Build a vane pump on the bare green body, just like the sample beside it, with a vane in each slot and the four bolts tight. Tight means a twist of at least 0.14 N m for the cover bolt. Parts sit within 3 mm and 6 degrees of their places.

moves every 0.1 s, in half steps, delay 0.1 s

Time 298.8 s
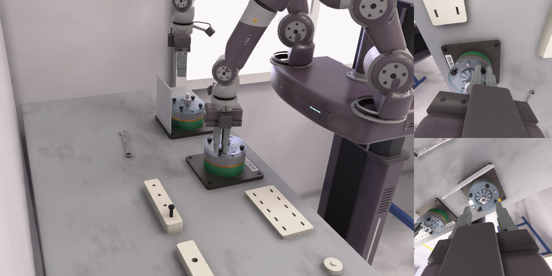C528 R486619587500600500492500600056e530509580 L519646508501600500400501495012e554529500

L502498500500602500500
L502498500500602500500
L502498500500602500500
L502498500502602500500
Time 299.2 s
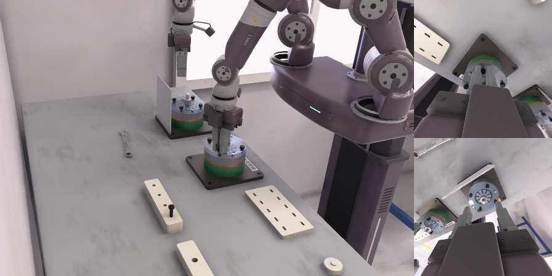C528 R486619587500600500492500600056e530509580 L519646508501600500425501566012e554529500

L502498500502602500500
L502498500500604502500
L502498500500604502500
L502498500500602500500
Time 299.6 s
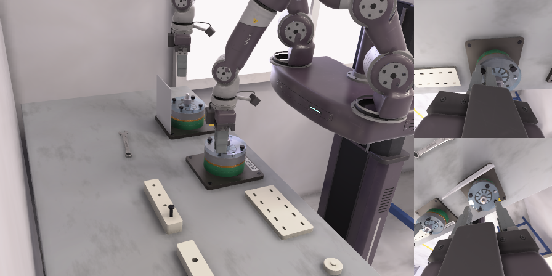C528 R486619587500600500492500600056e530509580 L519646508501600500492500600012e554529500

L502498500500602500500
L502498500500602502500
L502498500500602502500
L502498500500602500500
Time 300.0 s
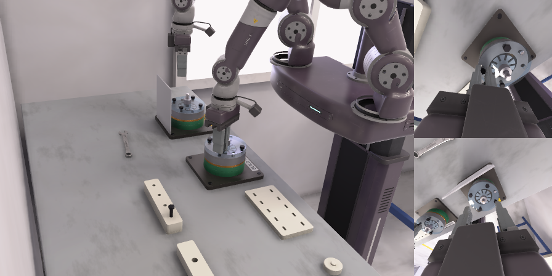C528 R486619587500600500492500600056e530509580 L519646508501600500564499577012e554529500

L502498500500602500500
L502498500500602502500
L502498500500600502500
L502498500500600500500
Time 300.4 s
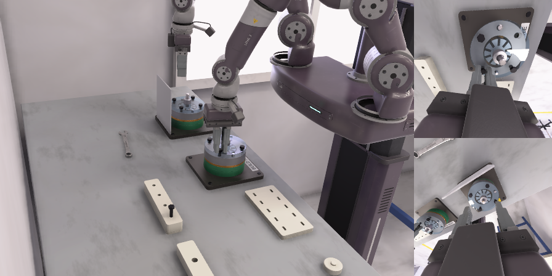C528 R486619587500600500492500600056e530509580 L519646508501600500599499511012e554529500

L502498500500604500500
L502498500500602500500
L502498500500602500500
L502498500502602500500
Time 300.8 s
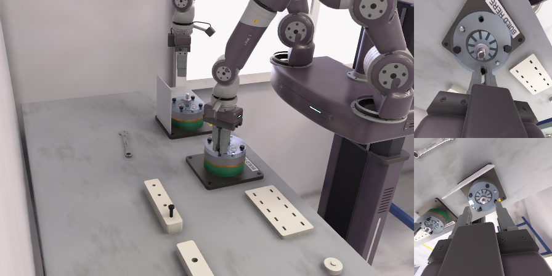C528 R486619587500600500492500600056e530509580 L519646508501600500579499439012e554529500

L502498500502596500500
L502498500500586502500
L502498500500568502500
L502498500500550502500
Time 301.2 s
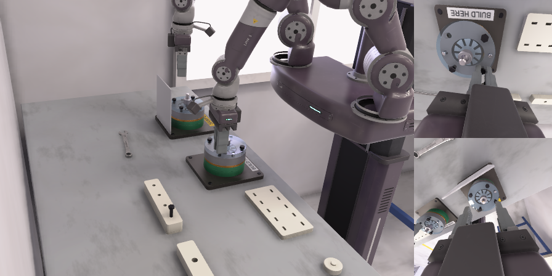C528 R486619587500600500492500600056e530509580 L519646508501600500522500403012e554529500

L502498500500532500510
L502498500500514500508
hold
hold
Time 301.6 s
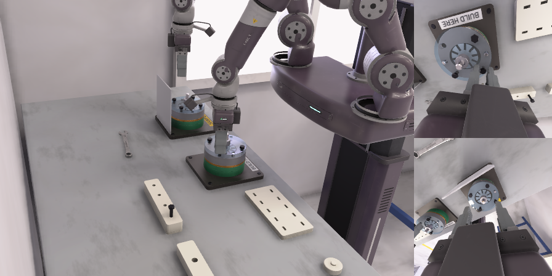C528 R486619588500600500492500600056e530509580 L519646508501600500502500400020e554529500

L504500497502490500500
L504498497502476500500
L502498498500454500500
L502498500498430500500
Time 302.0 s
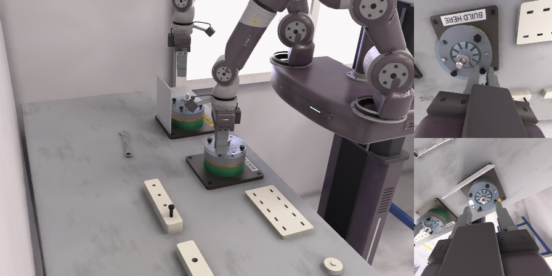C528 R486619587500600500492500600056e530509580 L519646508501600501515501401020e554529500

L504498499500410500500
L504498499500398500500
L502498500500392500500
L502500500500392500500
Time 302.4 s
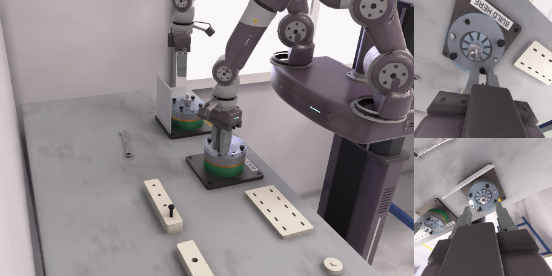C528 R486619588500600500492500600056e530509580 L519646508501600501575500434020e554529500

L502500500500392500500
L502498498500390500500
L502498498500390500500
L504498499500390500500
